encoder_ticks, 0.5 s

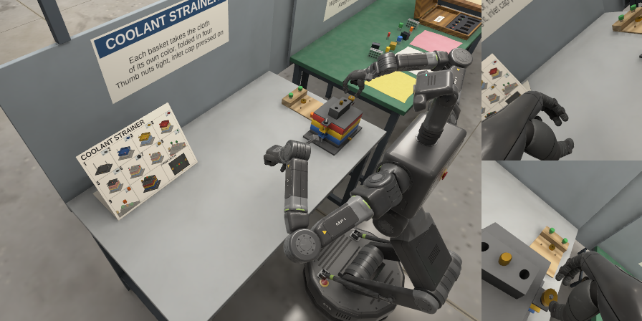R joints 139 72 -121 128 77 -70 58, 420 -288 186, 0 0 -100, 100 -1 0, 34, tips 15 22 124, 24 71 125, 6 71 125, -10 40 66, -22 39 59. L joints 55 76 -32 131 76 -79 42, 397 280 163, -1 -9 -100, -99 17 0, 28, tips 15 -25 124, 24 -68 125, 6 -69 125, -10 -40 66, -22 -39 59. Torso joints 271. Base. Camera -93 1021 1188, 45 -48 -75, -73 -68 0
3625,2871,668,3505,2921,1250,2707,34,15,22,124,24,71,125,6,71,125,-10,40,66,-22,39,59,2670,2911,1683,3536,2910,1144,2521,28,15,-25,124,24,-68,125,6,-69,125,-10,-40,66,-22,-39,59,271,0,0,2048

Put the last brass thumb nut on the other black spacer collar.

3590,2846,684,3401,3004,1338,2497,34,15,22,124,23,71,125,6,71,125,-10,40,66,-21,39,59,2670,2911,1683,3536,2911,1143,2521,29,15,-26,124,24,-68,125,6,-68,125,-10,-40,66,-21,-39,59,271,0,0,2048
